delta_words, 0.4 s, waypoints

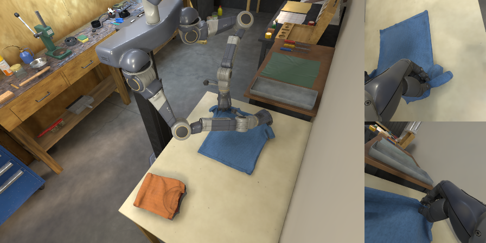R 367 971 822, 40 88 25, 74 -48 47, 0, tips 17 35 124, 22 51 126, 4 48 126, -13 47 122, -27 49 110. L 139 973 958, 2 91 42, 4 -42 91, 0, tips 15 -43 124, 22 -56 125, 3 -53 126, -13 -48 122, -27 -49 110. Base. Camera 1859, -8 75 66, 99 10 0

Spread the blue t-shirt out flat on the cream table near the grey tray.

R right 5 down 2 away 9 tipaway 2 tipright 3t503539479i496475487m501487492r500500500l500500500 L right 5 down 1 away 10 tipaway 4t506463478i497520490m502513493r500500500l500500500 B500500500
